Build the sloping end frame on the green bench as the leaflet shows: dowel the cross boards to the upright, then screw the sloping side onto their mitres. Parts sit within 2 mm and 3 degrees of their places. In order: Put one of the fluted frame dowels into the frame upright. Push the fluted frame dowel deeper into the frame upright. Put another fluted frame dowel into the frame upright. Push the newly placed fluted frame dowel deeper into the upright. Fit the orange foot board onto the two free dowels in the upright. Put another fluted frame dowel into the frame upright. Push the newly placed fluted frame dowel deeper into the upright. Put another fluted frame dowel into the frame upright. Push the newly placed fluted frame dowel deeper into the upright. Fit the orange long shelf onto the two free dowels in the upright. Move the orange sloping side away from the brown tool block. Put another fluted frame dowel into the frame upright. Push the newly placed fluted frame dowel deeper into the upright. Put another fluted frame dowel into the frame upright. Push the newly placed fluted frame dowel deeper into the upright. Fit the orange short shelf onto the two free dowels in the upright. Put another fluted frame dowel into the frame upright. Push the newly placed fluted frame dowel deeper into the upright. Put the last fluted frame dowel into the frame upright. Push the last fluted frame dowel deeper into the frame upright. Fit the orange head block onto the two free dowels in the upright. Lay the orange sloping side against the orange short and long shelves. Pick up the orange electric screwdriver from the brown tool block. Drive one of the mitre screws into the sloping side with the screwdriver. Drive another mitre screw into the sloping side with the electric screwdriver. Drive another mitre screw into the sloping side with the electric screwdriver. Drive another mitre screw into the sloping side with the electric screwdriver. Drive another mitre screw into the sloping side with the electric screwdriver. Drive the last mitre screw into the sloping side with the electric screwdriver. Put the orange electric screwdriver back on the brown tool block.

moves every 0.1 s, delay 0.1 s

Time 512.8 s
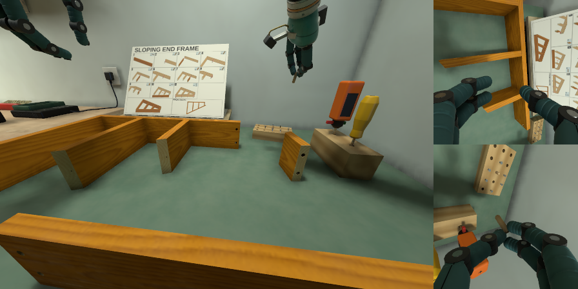C525 R559497367540574554490445583000t500492646i512510647m488504646e581427282 L432486331500585553529450582036t500527645i512474647m488474647e381424248 E500525

R486504481507515511500
R486504481507515511500
R487504481507515511500
R487504482507514511500
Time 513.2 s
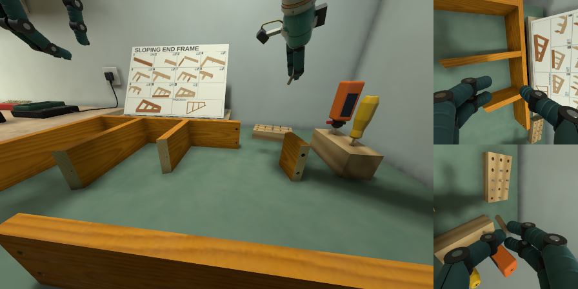C525 R553498359540575552518437576000t500492645i512509647m488505646e580424281 L432486331500585553529450582036t500527645i512474647m488474647e381424248 E500525

R486504481506514511500
R486504481506515511500
R486504481507515511500
R486504481507515511500
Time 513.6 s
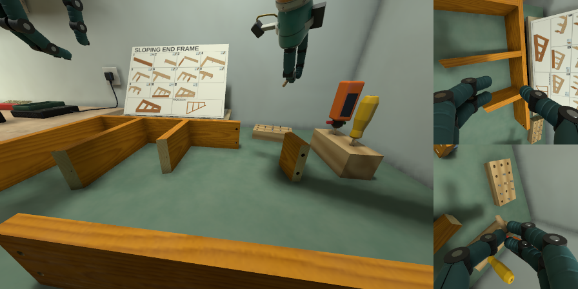C525 R548500351539576551543435563000t500492645i512509647m488505646e579423280 L432486331500585553529450582036t500527645i512474647m488474647e381424248 E500525

R487504481507514511500
R487504481507515511500
R487504482506515511500
R486504482506514511500
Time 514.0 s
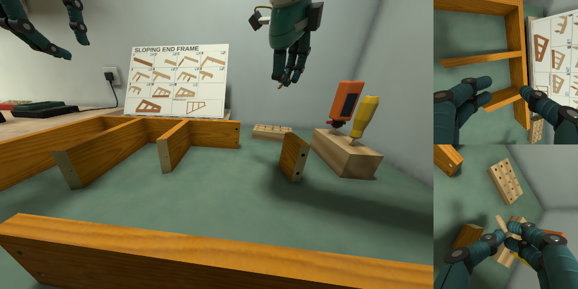C525 R542501342538577551566439544000t500492645i512509647m488505646e578422280 L432486331500585553529450582036t500527645i512474647m488474647e381424248 E500525

R487506484507514511500e494499501
R487508487507515512500e492500502
R488511490507514512500
R488513493507514512500
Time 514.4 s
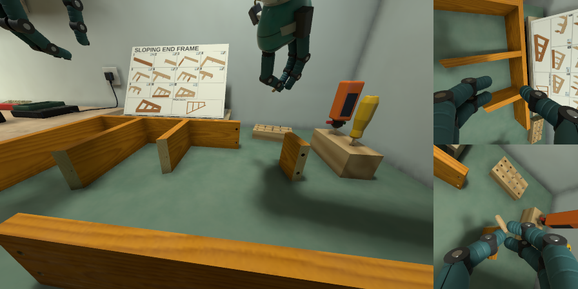C525 R536504336536578551582448522000t500492645i512509647m488505646e576422281 L432486331500585553529450582036t500527645i512474647m488474647e381424248 E500525

R489515497507514512500
R489517500507513512500
R489519503508512512500
R490520505508513512500
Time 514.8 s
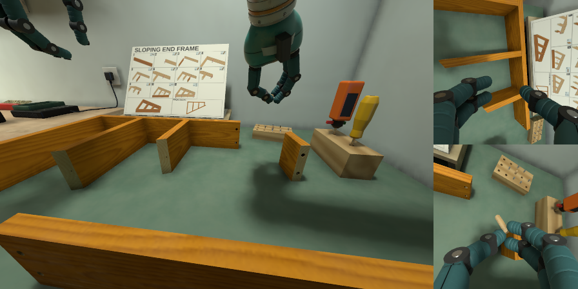C525 R531511335532578553593462499000t500492645i512509647m488505646e573425283 L432486331500585553529450582036t500527645i512474647m488474647e381424248 E500525

R490521506508513513500
R489521507508512513500
R489521507508512513500
R489522506508513513500
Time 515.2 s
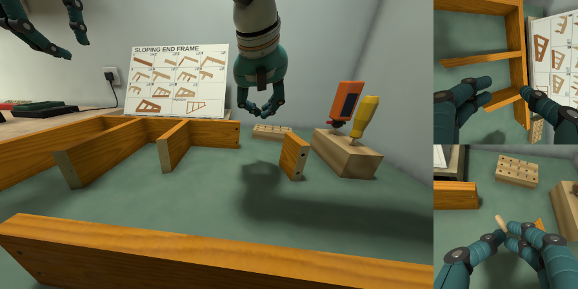C525 R526520338528578557596481478000t500492645i512509647m488505646e571433287 L432486331500585553529450582036t500527645i512474647m488474647e381424248 E500525

R490522506509513512500
R490522506509512512500
R490521506508512513500e491520507
R489522506508513513500e490520506
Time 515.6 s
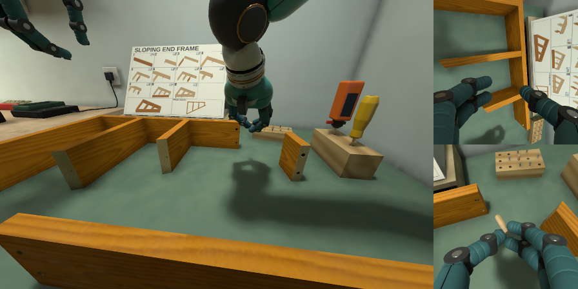C525 R522530340525575561591503459000t500492645i512509647m488505646e568442291 L432486331500585553529450582036t500527645i512474647m488474647e381424248 E500525

R488524506508513512500
R488525507508512512500
R488526509507511512500
R489525511507510511500
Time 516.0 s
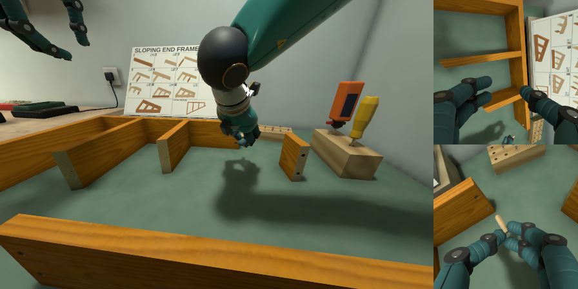C525 R517540343524572565579524444000t500492645i512509647m488505646e563452294 L432486331500585553529450582036t500527645i512474647m488474647e381424248 E500525

R493523514505507507500
R498520516503504504500
R501515515
R502511512
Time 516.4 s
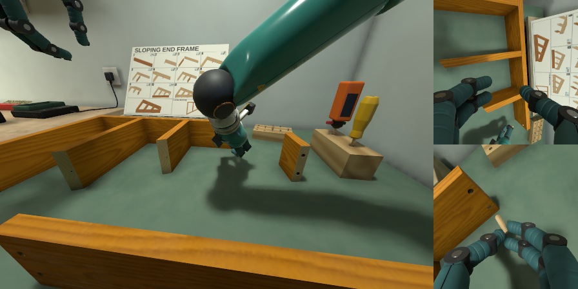C525 R514550350523570567571535439000t500492645i512509647m488505646e559463295 L432486331500585553529450582036t500527645i512474647m488474647e381424248 E500525

R501505507
hold
hold
hold
R500500504500499500500
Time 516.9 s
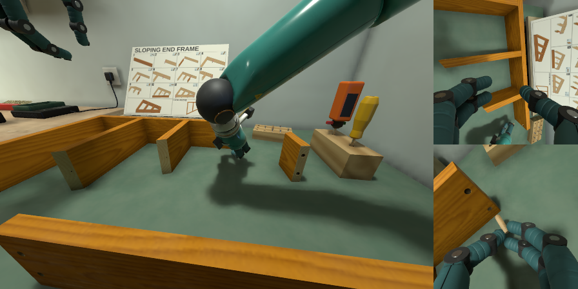C525 R514552352523570567571535439000t500492645i512509647m488505646e559466295 L432486331500585553529450582036t500527645i512474647m488474647e381424248 E500525

R500500508500498500500
R500501510500498499500
R500501509500498499500
R499501505
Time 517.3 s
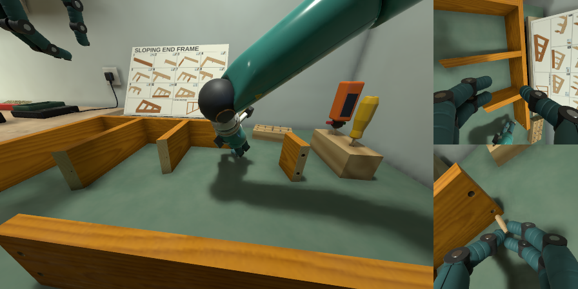C525 R514552355522570568572535440000t500492645i512509647m488505646e559466295 L432486331500585553529450582036t500527645i512474647m488474647e381424248 E500525

hold
hold
hold
R500500503
R501500505
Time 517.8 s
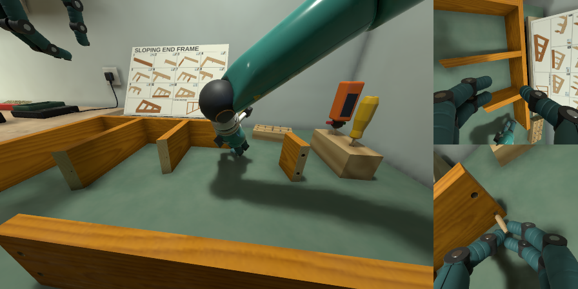C525 R514552356521570568573534441000t500492645i512509647m488505646e558467295 L432486331500585553529450582036t500527645i512474647m488474647e381424248 E500525

R501501505
R500502503
R500503502
R500504502
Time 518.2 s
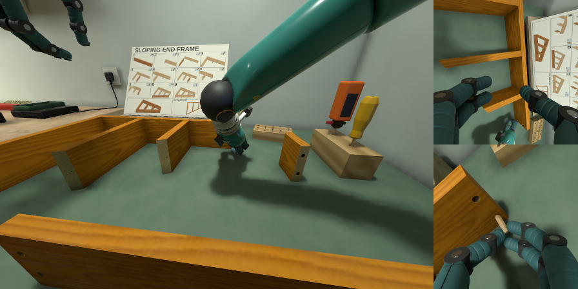C525 R515552358522570568573534441000t500492645i512509647m488505646e558467295 L432486331500585553529450582036t500527645i512474647m488474647e381424248 E500525

R500504502
R500503502
R501501503
R501500503
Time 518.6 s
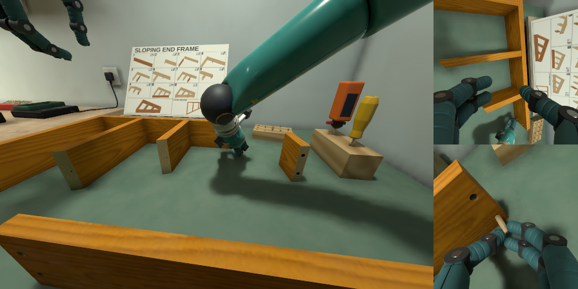C525 R515554359521570568573534441000t500492645i512509647m488505646e558469295 L432486331500585553529450582036t500527645i512474647m488474647e381424248 E500525

hold
R500500502
R500499503
Rt500503499m500499500
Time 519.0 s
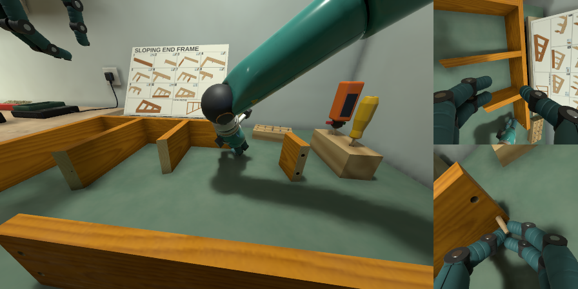C525 R515554360522570568573534441000t500492645i512510647m488505646e558469295 L432486331500585553529450582036t500527645i512474647m488474647e381424248 E500525

Ri500494498
R501499502t500504498i500493497m500498499
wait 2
R500499501t500511495i500487494m500493497
R500499500t500513494i500486494m500492496
Rt500504498i500495498m500498499
Rt500498500i500501500m500503501
Rt500497500i500502500m500504501
Rt500496500i500503500m500505501
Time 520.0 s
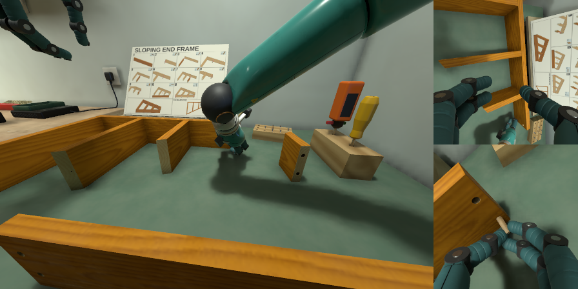C525 R515553360521570568573534441000t500493645i512511647m488503645e558469295 L432486331500585553529450582036t500527645i512474647m488474647e381424248 E500525

Rt500495500i500504500m500506500
Rt500494501i500504500m500507501
Ri500501500m500507501
hold
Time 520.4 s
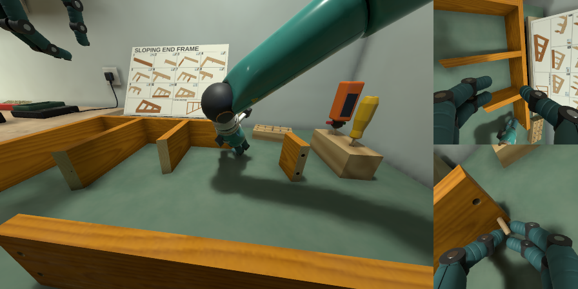C525 R515553360522570568573534441007t500488645i512515647m488509645e558469295 L432486331500585553529450582036t500527645i512474647m488474647e381424248 E500525

hold
R500501499t500499500e499497500
R499501493e499495500
R498500488500499501500m500501500
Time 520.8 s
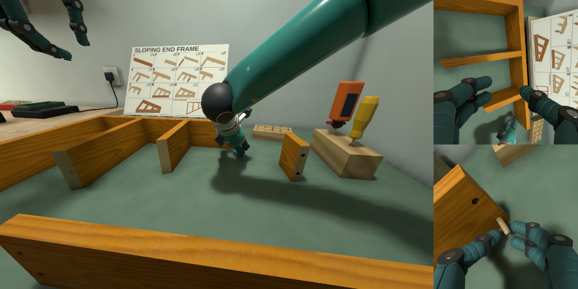C525 R515553360521570568573534441012t500485646i512514647m488514646e558468295 L432486331500585553529450582036t500527645i512474647m488474647e381424248 E500525

R497498489501496502500
R497499493501492503500
R497499498501488505500
R497499501502486506500
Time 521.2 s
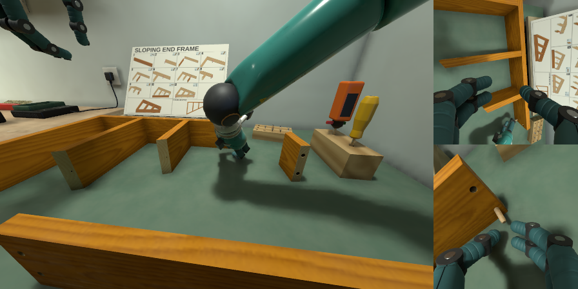C525 R513553355515570570576537446013t500485646i512514647m488514646e560466295 L432486331500585553529450581036t500527645i512474647m488474647e381424248 E500525

R497499501502485506500
R497499501502486506500
R498499501501491504500
hold
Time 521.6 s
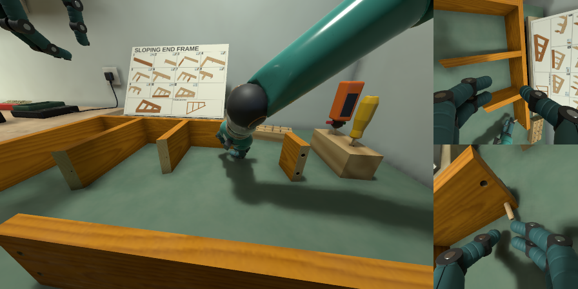C525 R512553356494569573582545464013t500485646i512514647m488514646e570465295 L432486331500585553529450582036t500527645i512474647m488474647e381424248 E500525

hold
hold
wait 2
R501500500
R501499500
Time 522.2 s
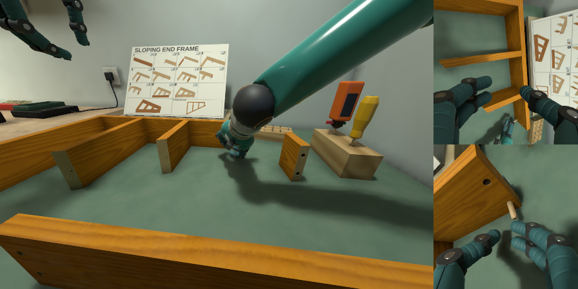C525 R511553356491569572582546466013t500485646i512514647m488514646e571465294 L432486331500585553529450582036t500527645i512474647m488474647e381424248 E500525

hold
hold
hold
R500501501
R500501502
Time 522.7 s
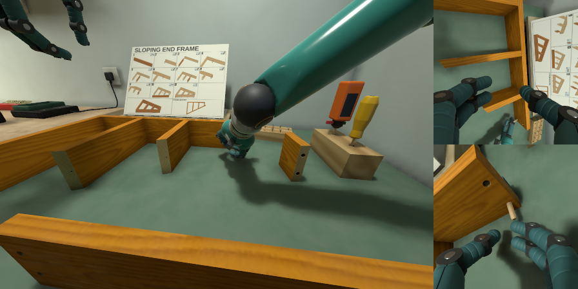C525 R511552356491568572582546466013t500485646i512514647m488514646e572465294 L432486331500585553529450582036t500527645i512474647m488474647e381424248 E500525

R501501503
R501500505
R501500507
R502499510
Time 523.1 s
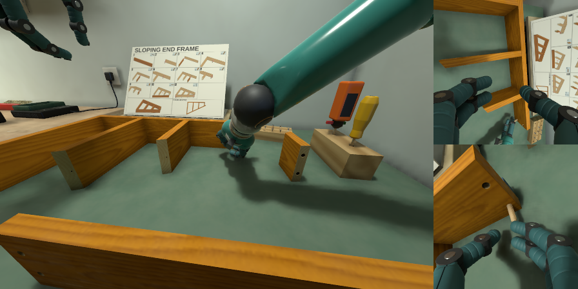C525 R512553357491569572582546466013t500485646i512514647m488514646e572465294 L432486331500585553529450582036t500527645i512474647m488474647e381424248 E500525

R502499512
R503499514e496498501
R503499516
R503498517
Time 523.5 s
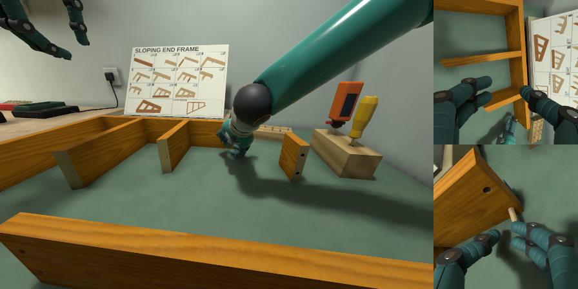C525 R512553359491569572582546466013t500485646i512515646m488514646e571465295 L432486331500585553529450581036t500527645i512474647m488474647e381424248 E500525

R504498517
R504498517
Ri500498502
R505499516
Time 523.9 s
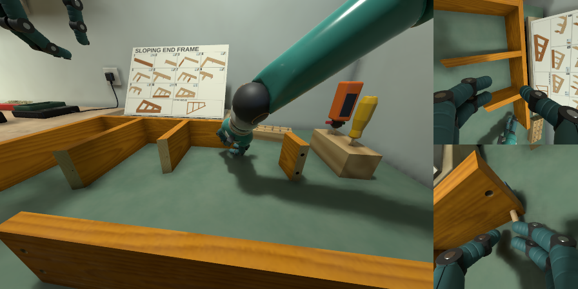C525 R512553361491570571582546465014t500485646i512516645m488514646e570465295 L432485331500585553529449581036t500527645i512474647m488474647e381424248 E500525

R505499516i500497502
hold
Ri500496503
hold
R505499517
R505499518
Ri500496502
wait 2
R504499513
R503500508i500496502
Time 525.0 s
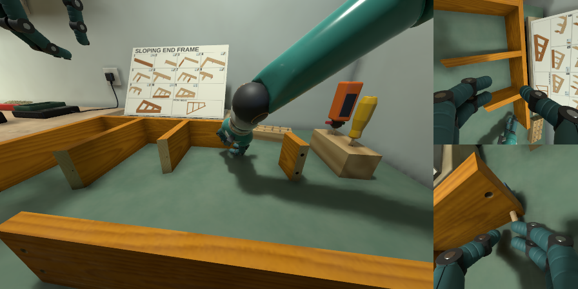C525 R512553361492570571581546465013t500485646i512515647m488514646e570465295 L432485331500585553529449581036t500527645i512474647m488474647e381424248 E500525

R501501500
R499499491
R497486483e505486498
R497469479i500500499e507473497
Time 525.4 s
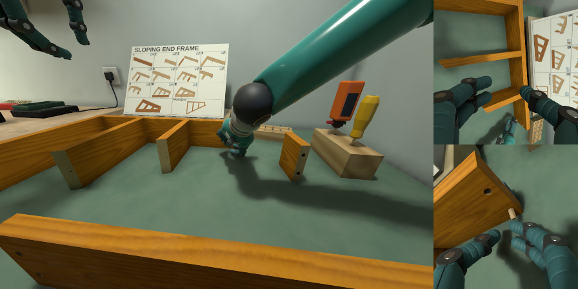C525 R512552357492569572582546466011t500485646i512512648m488515646e571465294 L432486331500585553529450582036t500527645i512474647m488474647e381424247 E500525

R499456486500500501500i500502498e510466495
R501457494498502503500e511468494
R506462505497506508500i500503499e515476493
R512473511495511513500i500502500e519487493
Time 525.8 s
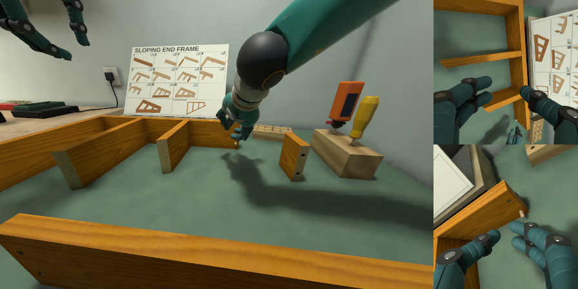C525 R512534353491569572579549464012t500485646i512513647m488514646e575453293 L432486331500585553529450582036t500527645i512474647m488474647e381424248 E500525

R517481516494514518500e522495493
R518485518493516520500
R519487519493516521500
R518487519493516521500
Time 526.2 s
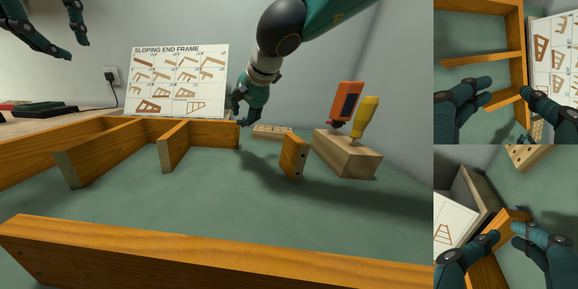C525 R518527360487573567554562444013t500485646i512514647m488515646e584449290 L432486331500585553529450582036t500527645i512474647m488474647e381424248 E500525

R519487519493516521500
R519486519493516521500
R520487519493517521500
R519487519493516520500e511501495
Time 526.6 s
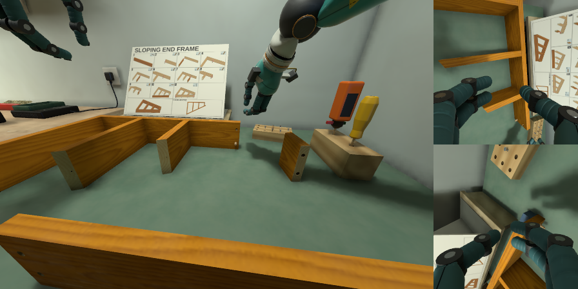C525 R527521368480575564518567428013t500485646i512514647m488515646e592451287 L432486331500585553529450582036t500527645i512474647m488474647e381424248 E500525

R519488518493516520500e509501496
R518488517493517520500
R517491516494518520500
R516493514494518519500
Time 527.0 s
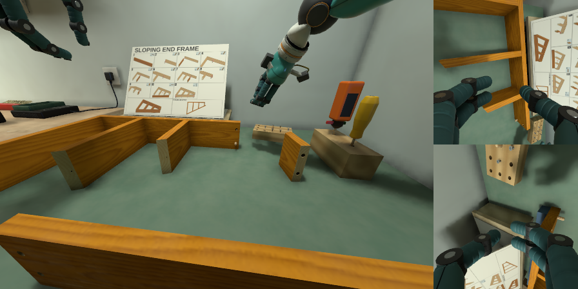C525 R534516375473574562479558421013t500485646i512514647m488515646e597452285 L432486331500585553529450582036t500527645i512474647m488474647e381424248 E500525

R515496512494519518500
R514496511494520518500
R513498510494521517500
R512499509495521516500
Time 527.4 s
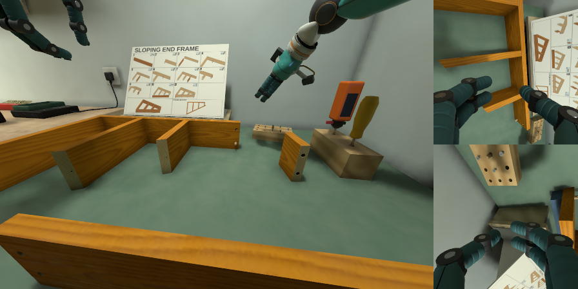C525 R541514381472572563443540429013t500485646i512514647m488515646e599455284 L432486331500585553529450582036t500527645i512474647m488474647e381424248 E500525

R511500509495521516500
R512500509494521517500
R512500508494521517500e500501500
R512499508495521516500e499500501
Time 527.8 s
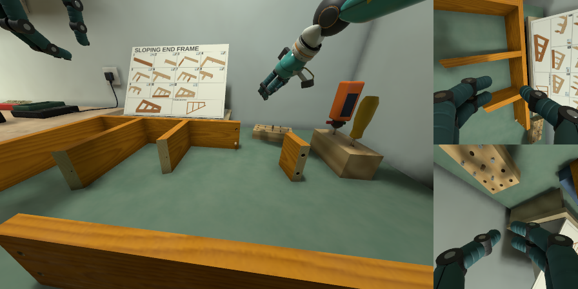C525 R546514385474571565416517449013t500485646i512514647m488515646e600457284 L432486331500585553529450582036t500527645i512474647m488474647e381424248 E500525

R512499509495521516500e499501501
R512500509494521516500
R512501509494521516500
R512502509495521517500
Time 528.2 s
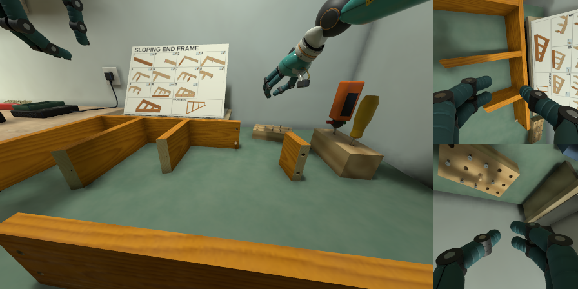C525 R551513388479571567403492478013t500485646i512514647m488515646e599458284 L432486331500585553529450582036t500527645i512474647m488474647e381424248 E500525

R513511509495521516500
R513521509494520516500
R513534510495519515500
R514542510496518514500
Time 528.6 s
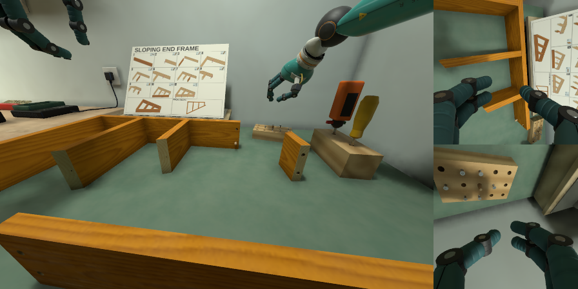C525 R557520392482572567406468509013t500485646i512514647m488515646e597462286 L432486331500585553529450582036t500527645i512474647m488474647e381424248 E500525

R511539508496514511500
R508527506497510508500
R504514503499506504500
hold
